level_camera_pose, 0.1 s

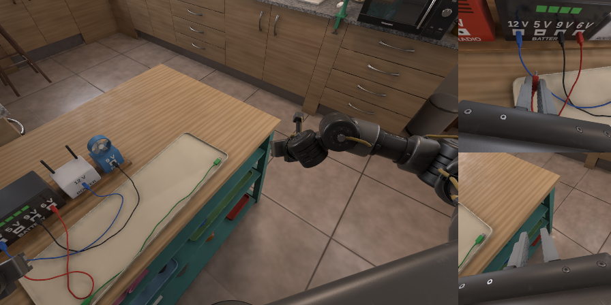R 169 568 511, -13 71 70, 98 0 18, 22. L -549 632 155, -36 78 52, 82 -1 58, 11. Camera 712, 0 77 64, 100 0 0
R542642378487571570598500518022 L363658289464578552582499558011

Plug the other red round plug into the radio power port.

R542642378488571570598500518022 L352659282458578547575500566000
